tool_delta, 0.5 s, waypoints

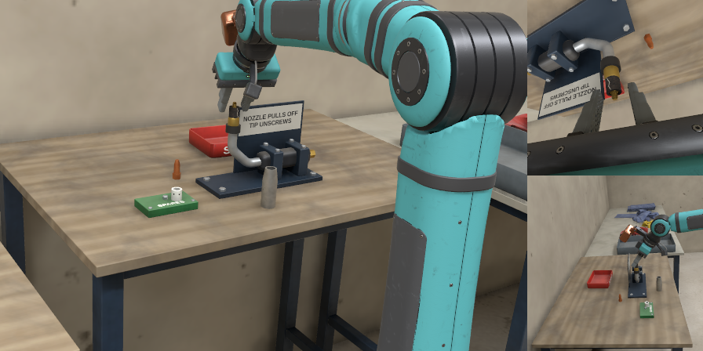R -29 382 1402, -20 83 53, -93 0 -36, 36. Camera 1392, 3 35 94, 100 -7 0

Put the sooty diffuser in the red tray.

R502500503500500500478
